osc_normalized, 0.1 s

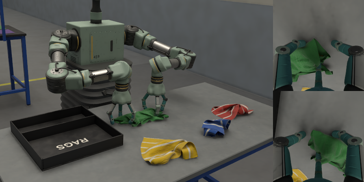R 446 -105 14, 0 1 -100, 0 100 1, 78, tips 0 -46 146, 42 24 146, -41 23 146. L 445 101 14, 0 0 -100, -1 100 0, 79, tips 0 47 147, 40 -23 146, -44 -25 147. Base. Camera 1580 -873 655, -75 56 -34, 59 81 4

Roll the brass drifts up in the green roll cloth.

[0.000, 0.006, 0.000, 0.000, 0.000, 0.000, 0.20, 0.000, 0.018, 0.000, -0.015, -0.009, 0.000, 0.011, -0.008, -0.001, 0.002, -0.005, 0.000, 0.000, 0.000, 0.000, 0.18, 0.000, -0.032, 0.001, -0.009, 0.008, 0.000, 0.007, 0.004, 0.000, 0.000, 0.000, 0.000]
